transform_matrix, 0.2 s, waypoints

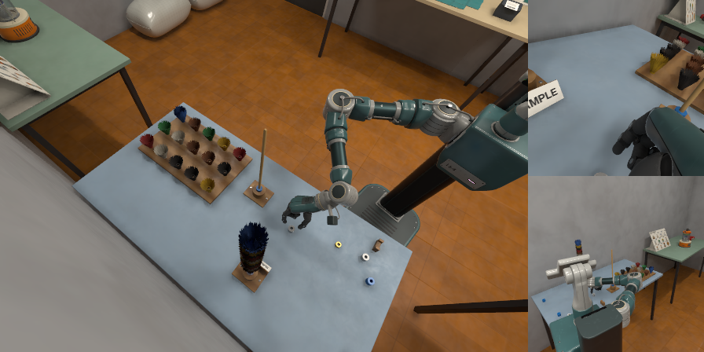R 622 -277 46, 32 12 -94, 46 -89 5, 26, tips 15 18 124, 15 75 125, 6 43 74, -10 40 66, -21 39 59. Base. Camera 938 -173 898, -38 -32 -87, -73 68 6
matrix: 0.826 0.461 0.323 0.622 0.448 -0.886 0.120 -0.277 0.342 0.046 -0.939 0.046; gripper: 0.026; thumb: 0.015 0.018 0.124; index: 0.015 0.075 0.125; middle: 0.006 0.043 0.074; ring: -0.010 0.040 0.066; little: -0.021 0.039 0.059
base: 0.000 0.000 0.000

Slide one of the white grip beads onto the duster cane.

matrix: 0.804 0.428 0.413 0.618 0.385 -0.904 0.188 -0.271 0.454 0.008 -0.891 0.036; thumb: 0.015 0.019 0.124; middle: 0.007 0.043 0.074; little: -0.021 0.039 0.060
